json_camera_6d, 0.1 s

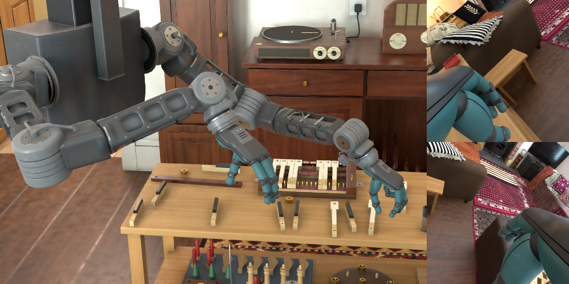R 81 95 1496, 4 92 39, 76 22 -60, 96, tips 15 -12 123, 21 106 124, 4 106 125, -13 107 122. L 459 182 1893, 4 92 38, -91 -12 40, 21, tips 15 -29 125, 24 -65 126, 6 -65 125, -10 -41 66. Base. Camera 1019, -4 -92 -39
{"right": {"position": [0.081, 0.095, 1.496], "rotation": [0.644, -0.322, 0.694, 0.764, 0.224, -0.604], "gripper": 0.096, "thumb": [0.015, -0.012, 0.123], "index": [0.021, 0.106, 0.124], "middle": [0.004, 0.106, 0.125], "ring": [-0.013, 0.107, 0.122]}, "left": {"position": [0.459, 0.182, 1.893], "rotation": [-0.417, 0.364, -0.833, -0.908, -0.125, 0.400], "gripper": 0.021, "thumb": [0.015, -0.029, 0.125], "index": [0.024, -0.065, 0.126], "middle": [0.006, -0.065, 0.125], "ring": [-0.010, -0.041, 0.066]}, "base": [0.000, 0.000, 0.000]}

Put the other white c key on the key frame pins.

{"right": {"position": [0.081, 0.095, 1.496], "rotation": [0.644, -0.321, 0.694, 0.764, 0.224, -0.605], "gripper": 0.096, "thumb": [0.015, -0.012, 0.123], "index": [0.021, 0.106, 0.124], "middle": [0.004, 0.106, 0.125], "ring": [-0.013, 0.107, 0.122]}, "left": {"position": [0.451, 0.166, 1.942], "rotation": [-0.313, 0.380, -0.870, -0.949, -0.084, 0.305], "gripper": 0.021, "thumb": [0.015, -0.028, 0.125], "index": [0.024, -0.065, 0.126], "middle": [0.006, -0.065, 0.125], "ring": [-0.010, -0.041, 0.066]}, "base": [0.000, 0.000, 0.000]}
